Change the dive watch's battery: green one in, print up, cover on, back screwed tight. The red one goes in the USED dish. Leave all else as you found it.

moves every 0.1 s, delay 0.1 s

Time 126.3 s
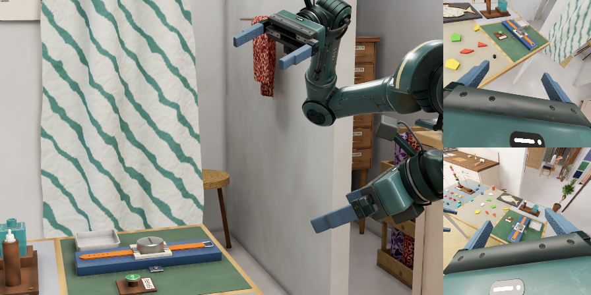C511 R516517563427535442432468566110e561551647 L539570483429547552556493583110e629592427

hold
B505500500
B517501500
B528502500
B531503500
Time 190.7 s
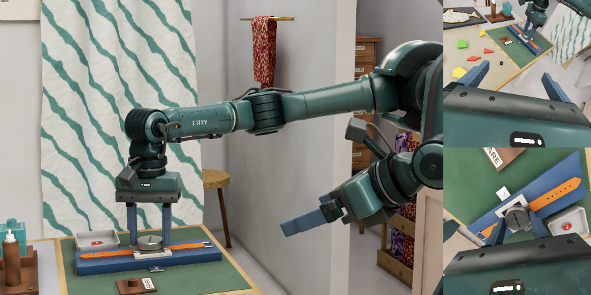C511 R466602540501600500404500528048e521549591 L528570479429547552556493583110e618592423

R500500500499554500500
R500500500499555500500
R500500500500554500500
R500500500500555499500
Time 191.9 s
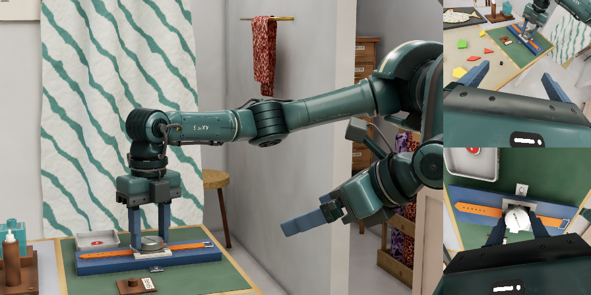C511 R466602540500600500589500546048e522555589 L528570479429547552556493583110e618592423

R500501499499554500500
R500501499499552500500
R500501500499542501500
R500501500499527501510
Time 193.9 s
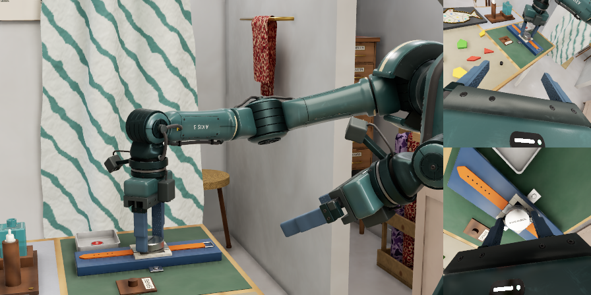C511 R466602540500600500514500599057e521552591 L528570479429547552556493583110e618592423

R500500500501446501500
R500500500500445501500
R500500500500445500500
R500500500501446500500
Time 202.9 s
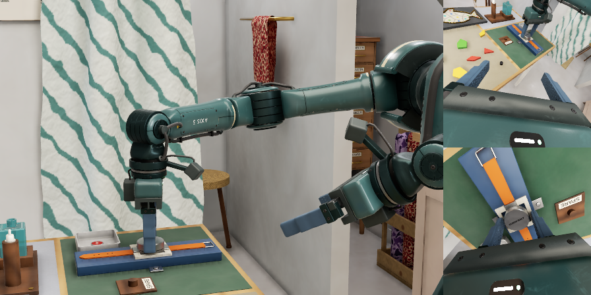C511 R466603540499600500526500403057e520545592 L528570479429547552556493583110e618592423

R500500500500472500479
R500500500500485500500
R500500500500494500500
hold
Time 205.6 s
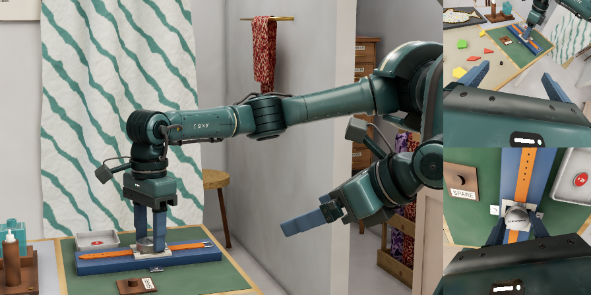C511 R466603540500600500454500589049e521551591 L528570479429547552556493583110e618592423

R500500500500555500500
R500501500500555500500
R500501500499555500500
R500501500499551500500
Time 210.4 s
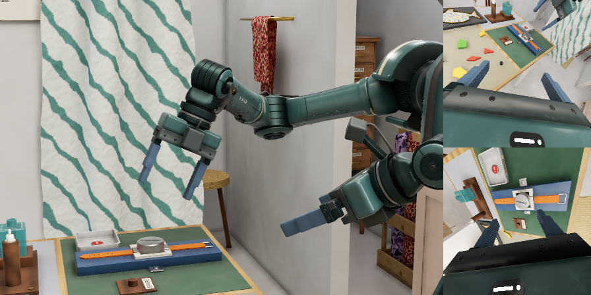C511 R473577542460591486586542528080e527553612 L528570479429547552556493583110e618592423

hold
hold
hold
hold
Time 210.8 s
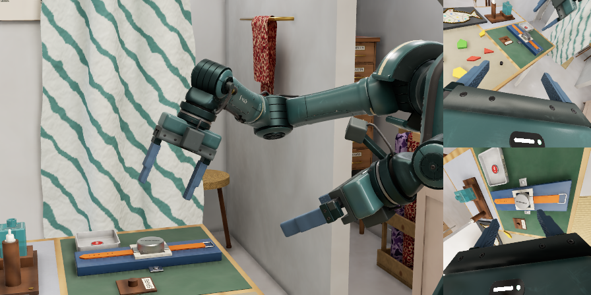C511 R473577542460591486586542528080e527553612 L528570479429547552556493583110e618592423

done
